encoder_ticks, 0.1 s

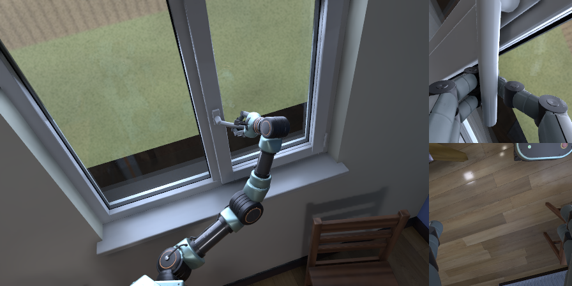R joints 16 131 135 -49 75 124, 311 -325 1040, 0 0 -100, 0 100 0, 126, tips 0 -75 146, 12 74 147, -12 74 147. L joints 101 31 57 93 112 -12, 323 674 1377, -54 71 -45, 27 65 71, 0, tips 0 -1 140, 12 -10 146, -12 -10 146. Torso joints 576. Camera 373 -221 2123, -12 72 -68, 99 3 -15
2226,3540,3587,1494,2901,3454,126,0,-75,146,12,74,147,-12,74,147,3198,2403,2697,3106,3319,1913,0,0,-1,140,12,-10,146,-12,-10,146,576

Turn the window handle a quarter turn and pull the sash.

2222,3538,3585,1492,2900,3453,126,0,-75,146,12,74,147,-12,74,147,3257,2380,2649,3135,3313,2029,0,0,-10,135,12,7,139,-12,5,140,576
